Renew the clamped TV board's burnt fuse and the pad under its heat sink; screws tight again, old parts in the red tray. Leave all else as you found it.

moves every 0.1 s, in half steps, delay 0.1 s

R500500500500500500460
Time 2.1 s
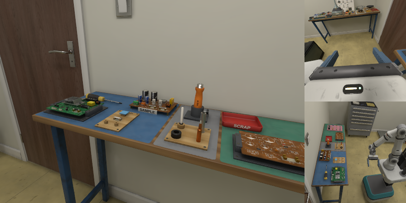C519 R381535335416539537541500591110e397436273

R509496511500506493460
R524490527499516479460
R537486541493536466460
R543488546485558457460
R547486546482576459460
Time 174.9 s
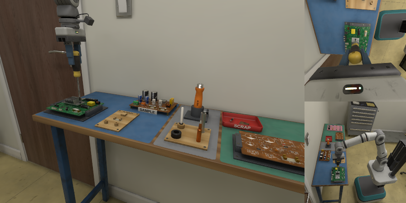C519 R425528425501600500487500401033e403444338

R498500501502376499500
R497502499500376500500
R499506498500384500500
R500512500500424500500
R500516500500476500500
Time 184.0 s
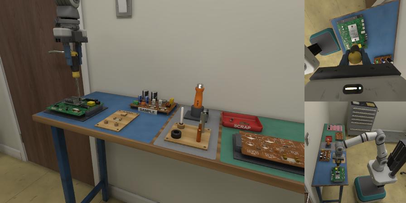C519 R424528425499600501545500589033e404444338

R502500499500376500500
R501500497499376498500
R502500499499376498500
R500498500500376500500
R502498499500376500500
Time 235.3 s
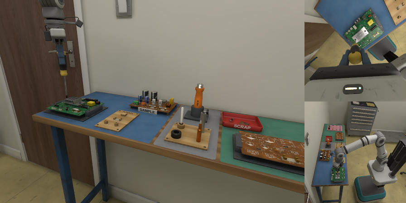C519 R408529432500600501561501421033e398446342

R498512501500426500500
R500514500500478500500
R500510500500542500500
R501504497500592500500
R501504497500620500500
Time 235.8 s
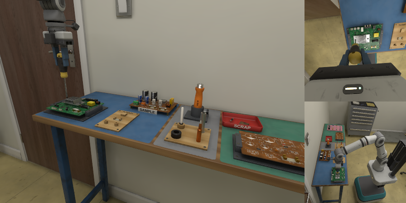C519 R408531433500600501588501453033e398447343

R501504497500628500500
R501504497498628501500
R499504498498628501500
R499504498498630501500
R498504497500630500500
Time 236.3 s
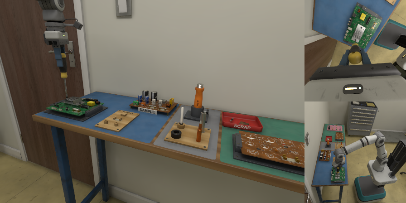C519 R408531432501600501503501400033e398446343

R498504497500630500500
R499504498501620502500
R500504500499580503500
R500504500498536501500
hold
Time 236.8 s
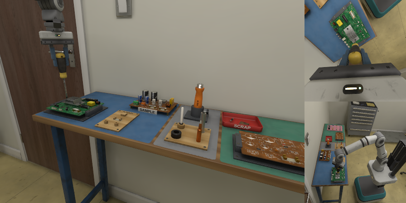C519 R408531432501600500419501441033e398447343

hold
R499504498501552502500
R500504500501598502500
R500504500499622503500
R498504501499616503500
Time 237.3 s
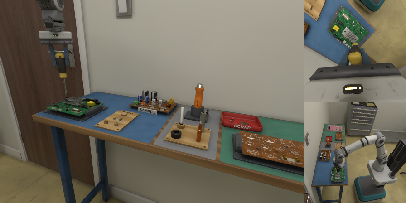C519 R407531432501600500404501471033e398447343

R498504501500578500500
hold
R500504500
hold
R502504499501510502500
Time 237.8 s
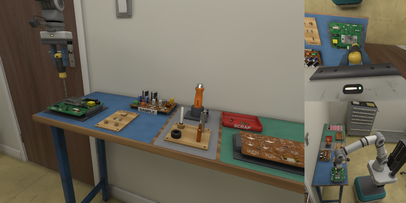C519 R407531432501600499403501523033e398447344

R500504500501530502500
R500504500500548500500
R498504501500540500500
hold
hold
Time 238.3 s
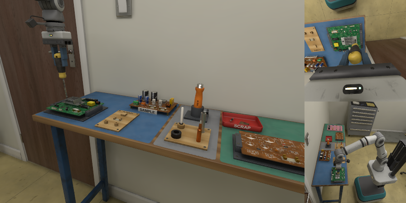C519 R407531432500600499409501541034e398447344

hold
R503502501500500500500
R503500501500494500500
R502496499500494500500
R500490500
R500484500
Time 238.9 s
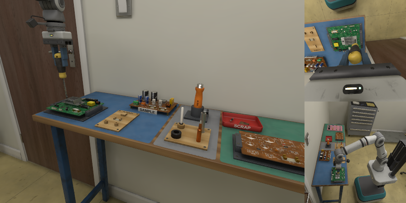C519 R407531432500600499408500539033e398447344

R500480500
R499476498
R499472498
R501468502
R507468507502496499500
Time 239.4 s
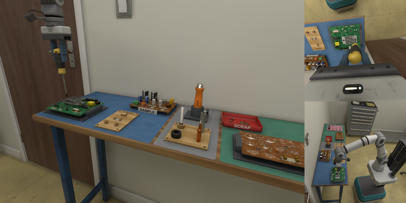C519 R407526432500600499408501539033e398446342

R527482528499482491500
R546502547493464481500
R555518555483444473500
R555520551475432468500
R552518545469426465500
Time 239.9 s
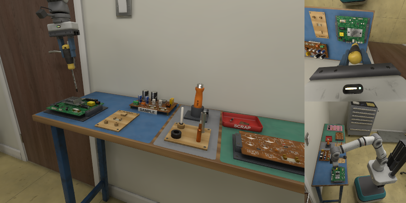C519 R415523440512599495402512516033e399451351

R552520545463426464500
R552524545456430466500
R551528544451434467500
R549536540445438468500
R543542535439442470500
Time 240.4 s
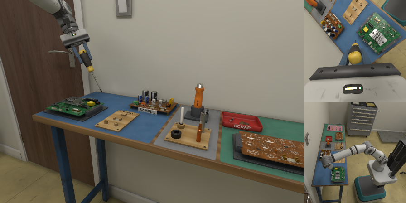C519 R429529451547586480420532449033e396469371

R534556524432448474500
R524570516431456477500
R513582506448470485500
R506582501471486492500
R503564498489496497500
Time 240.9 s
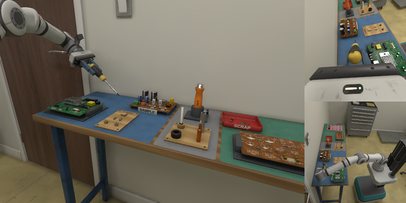C519 R436545457573559465455504411033e393493386

R497546499
R488538503500500500500
R481542507
R476554510
R479560511
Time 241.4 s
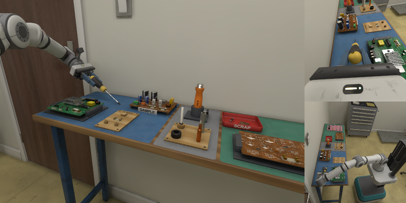C519 R435557458576555464457500410034e391501389

R482556509
R485554507
R490544504
R494534501
R496524500
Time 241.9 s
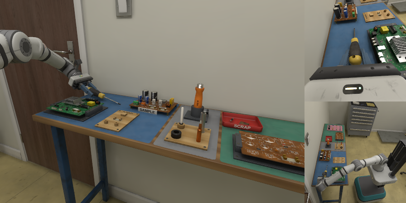C519 R430571460575555464457500410033e389511392

R498516501
R500506500
R500502500
hold
hold
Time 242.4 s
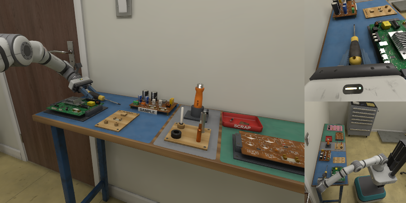C519 R430574460575556464457500410032e389514393

R500500500500500500513
hold
hold
hold
R500488500
